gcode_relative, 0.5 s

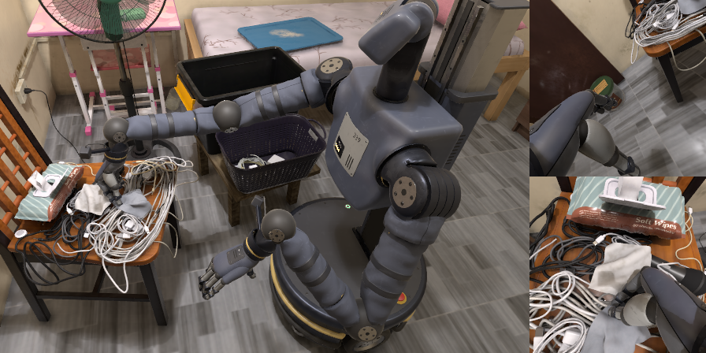R 723 -183 486, -20 53 -82, 70 -51 -50, 0, tips 15 39 126, 16 55 126, 6 43 74, -10 41 66, -21 39 60. L 456 160 515, 0 0 -100, -100 0 0, 96, tips 15 12 123, 21 -106 124, 4 -106 125, -13 -107 122, -28 -104 102. Camera 540 626 1317, -23 -69 -69, -96 26 6

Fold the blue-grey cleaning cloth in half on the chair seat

T1 G91 G1 X-1.6 Y-2.0 Z14.5 A0.0 B0.0 C0.0 S0.5
T1 M100 (thumb) 0.1 5.0 -1.9
T1 M100 (index) 0.5 -5.1 -1.8
T1 M100 (middle) 0.0 0.1 -4.2
T1 M100 (ring) 0.0 -0.1 -4.3
T1 M100 (little) 0.7 0.7 -3.9
